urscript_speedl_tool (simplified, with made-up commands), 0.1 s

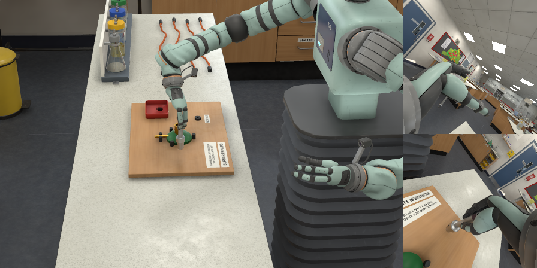R -49 1004 1766, 0 100 0, 22 0 -98, 7, tips 13 29 104, 20 48 105, 6 49 105. L 228 798 1233, -95 -11 29, 25 30 92, 81, tips 13 10 103, 18 -89 104, 3 -89 105. Base. Camera 1145, 1 51 86, 100 -1 0

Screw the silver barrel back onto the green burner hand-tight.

right: speedl(in_tool([0.047, -0.170, -0.087, 0.02, 0.00, -1.12]), a=5)
right: rq_move(255)
right: set_thumb([0.010, 0.011, 0.000])
right: set_index([0.000, -0.010, 0.000])
right: set_middle([0.000, -0.010, 0.000])
left: speedl(in_tool([0.000, 0.000, 0.000, 0.00, 0.00, 0.00]), a=5)
left: rq_move(0)
left: set_thumb([0.000, 0.000, 0.000])
left: set_index([0.000, 0.000, 0.000])
left: set_middle([0.000, 0.000, 0.000])
set_base([0.000, 0.000, 0.00])
